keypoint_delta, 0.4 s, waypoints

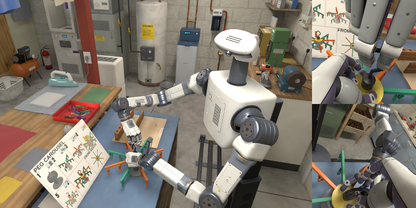R -107 805 954, 0 100 0, 62 0 -79, 20, tips 15 29 125, 24 64 126, 6 64 125, -10 40 66, -21 39 59. L -112 900 948, 3 69 73, 100 3 -7, 22, tips 22 -22 124, 18 -74 125, 6 -43 73, -9 -41 64, -21 -39 59. Base. Camera 1016, 0 51 86, 100 -1 0

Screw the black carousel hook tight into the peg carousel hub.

R496507500502499497497499504t500500500i500500500m500500500r500500499l499500500 L500518502512503494500505495t493506501i497498501m500500500l500500500 B500500500
